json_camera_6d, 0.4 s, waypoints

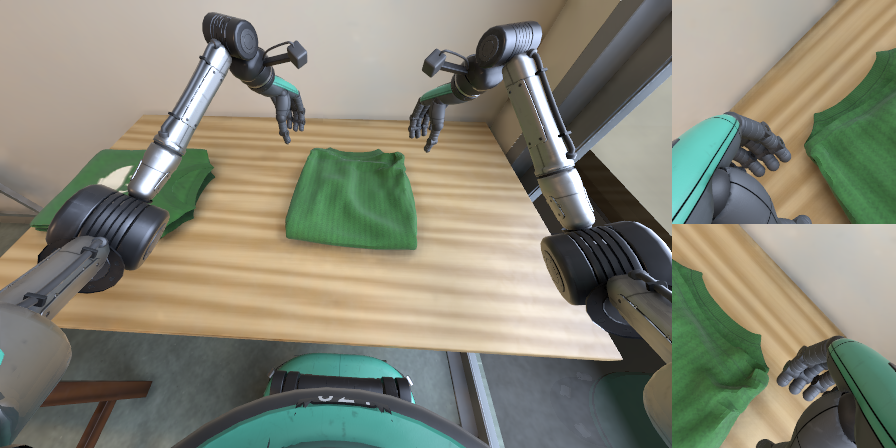R 204 -203 538, -5 68 73, -22 -72 66, 52, tips 15 14 124, 21 80 125, 4 81 125, -12 81 122, -27 83 109. L -106 -228 552, 6 69 73, -31 70 -64, 52, tips 15 -14 124, 21 -80 125, 4 -80 126, -12 -81 122, -27 -83 110. Base. Head 3 46. Camera 1247, -1 -57 -82
{"right": {"position": [0.204, -0.203, 0.538], "rotation": [-0.973, 0.130, -0.188, -0.224, -0.720, 0.657], "gripper": 0.052, "thumb": [0.015, 0.014, 0.124], "index": [0.021, 0.080, 0.125], "middle": [0.004, 0.081, 0.125], "ring": [-0.012, 0.081, 0.122], "little": [-0.027, 0.083, 0.109]}, "left": {"position": [-0.106, -0.228, 0.552], "rotation": [0.949, 0.188, -0.252, -0.309, 0.703, -0.641], "gripper": 0.052, "thumb": [0.015, -0.014, 0.124], "index": [0.021, -0.080, 0.125], "middle": [0.004, -0.080, 0.126], "ring": [-0.012, -0.081, 0.122], "little": [-0.027, -0.083, 0.110]}, "base": [0.000, 0.000, 0.000], "head": [0.051, 0.798]}

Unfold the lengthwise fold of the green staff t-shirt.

{"right": {"position": [0.148, -0.210, 0.621], "rotation": [-0.990, 0.010, -0.138, -0.099, -0.748, 0.657], "gripper": 0.052, "thumb": [0.015, 0.014, 0.124], "index": [0.021, 0.080, 0.125], "middle": [0.004, 0.081, 0.125], "ring": [-0.012, 0.081, 0.122], "little": [-0.027, 0.083, 0.109]}, "left": {"position": [-0.040, -0.234, 0.634], "rotation": [0.976, 0.069, -0.205, -0.188, 0.740, -0.646], "gripper": 0.052, "thumb": [0.015, -0.013, 0.124], "index": [0.022, -0.081, 0.125], "middle": [0.004, -0.079, 0.126], "ring": [-0.012, -0.081, 0.122], "little": [-0.027, -0.083, 0.110]}, "base": [0.000, 0.000, 0.000], "head": [0.050, 0.798]}
